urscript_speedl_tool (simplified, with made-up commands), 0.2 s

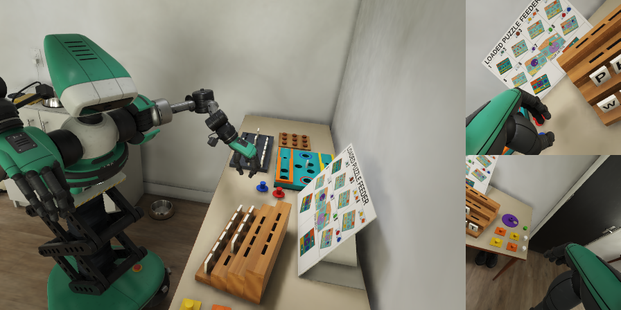R -328 389 492, 0 100 0, 86 0 -51, 96, tips 15 -12 123, 21 106 124, 4 106 125, -13 107 122, -28 104 102. L 91 612 979, 11 99 7, -95 9 29, 20, tips 15 -29 125, 24 -64 126, 7 -64 125, -10 -40 66, -21 -39 60. Base. Camera 755, 3 48 87, 100 -7 0

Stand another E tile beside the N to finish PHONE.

right: speedl(in_tool([0.000, 0.000, 0.000, 0.00, 0.00, 0.00]), a=5)
right: rq_move(0)
right: set_thumb([0.000, 0.000, 0.000])
right: set_index([0.000, 0.000, 0.000])
right: set_middle([0.000, 0.000, 0.000])
right: set_ring([0.000, 0.000, 0.000])
right: set_little([0.000, 0.000, 0.000])
left: speedl(in_tool([-0.232, 0.032, 0.022, -0.01, -0.01, -0.05]), a=5)
left: rq_move(202)
left: set_thumb([0.000, 0.000, 0.000])
left: set_index([0.000, 0.000, 0.000])
left: set_middle([0.000, 0.000, 0.000])
left: set_ring([0.000, 0.000, 0.000])
left: set_little([0.000, 0.000, 0.000])
set_base([0.000, 0.000, 0.00])
